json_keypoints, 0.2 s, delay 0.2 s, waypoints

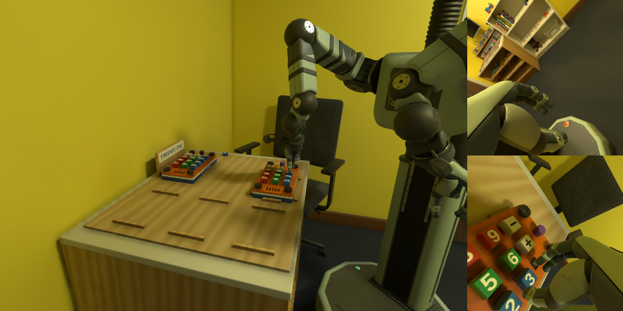R 341 -248 73, 0 6 -100, -70 -71 -4, 33, tips 12 15 104, 20 61 106, 5 61 105, -9 34 53. L 358 238 151, 1 0 -100, 86 -51 1, 35, tips 12 -15 104, 20 -63 105, 6 -63 105, -9 -34 56. Base. Camera 948 436 433, -45 -83 -33, -88 48 0
{"right": {"points": [341.7, -255.0, 192.7, 360.1, -229.1, 73.9, 322.8, -266.9, 71.9], "thumb": [12.2, 15.5, 104.4], "index": [20.0, 61.1, 105.6], "middle": [4.9, 61.2, 104.8], "ring": [-8.6, 33.8, 53.2]}, "left": {"points": [356.8, 238.6, 271.3, 381.5, 224.6, 151.5, 334.1, 252.3, 151.1], "thumb": [12.3, -15.3, 104.2], "index": [20.3, -62.7, 105.2], "middle": [5.6, -63.1, 105.2], "ring": [-8.7, -33.9, 55.5]}, "base": [0.0, 0.0, 0.000]}

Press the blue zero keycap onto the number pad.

{"right": {"points": [352.9, -313.8, 200.4, 365.7, -286.3, 81.4, 337.0, -330.0, 79.7], "thumb": [12.2, 16.1, 104.7], "index": [20.0, 60.3, 104.8], "middle": [4.9, 60.9, 104.8], "ring": [-8.6, 34.1, 54.8]}, "left": {"points": [356.5, 238.9, 271.2, 381.7, 224.7, 151.4, 333.5, 252.9, 151.0], "thumb": [12.5, -15.2, 104.2], "index": [20.3, -62.5, 105.1], "middle": [5.7, -63.2, 105.3], "ring": [-8.7, -33.8, 55.6]}, "base": [-0.2, -0.1, 0.000]}
